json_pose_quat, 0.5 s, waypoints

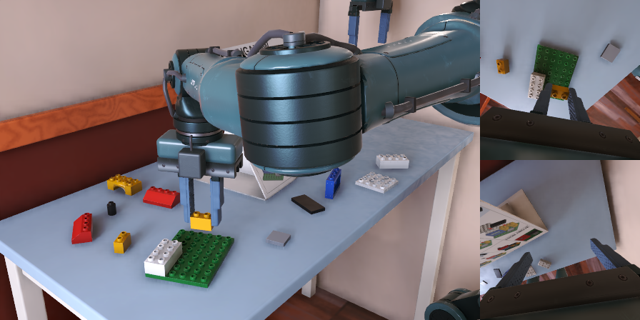R 539 -237 245, -1 1 -100, 0 -100 -1, 110. L 318 433 79, 0 -1 -100, -81 -59 0, 30. Base. Camera -191 785 414, 71 -59 -37, -64 -77 0
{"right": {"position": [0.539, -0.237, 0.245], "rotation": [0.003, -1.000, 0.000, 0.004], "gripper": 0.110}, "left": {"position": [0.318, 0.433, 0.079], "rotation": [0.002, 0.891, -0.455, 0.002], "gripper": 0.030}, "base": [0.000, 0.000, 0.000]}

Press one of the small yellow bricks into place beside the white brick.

{"left": {"position": [0.356, 0.440, 0.043], "rotation": [0.003, 0.882, -0.471, 0.003], "gripper": 0.001}}
